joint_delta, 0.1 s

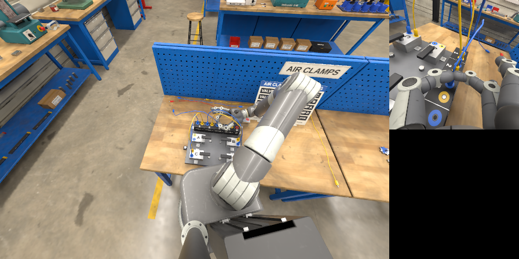R joints 51 65 13 92 11 93 -104, 499 -111 112, 7 93 -37, 98 0 18, 0, tips 0 -12 158, 30 94 176, 0 5 161, -30 95 177. Torso joints 877. Base. Camera 3 145 890, 51 -10 -85, -19 -98 0

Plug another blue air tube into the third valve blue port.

R494500491499503502490501t500501495i500520489m500497492r500520488 T498 B500500500
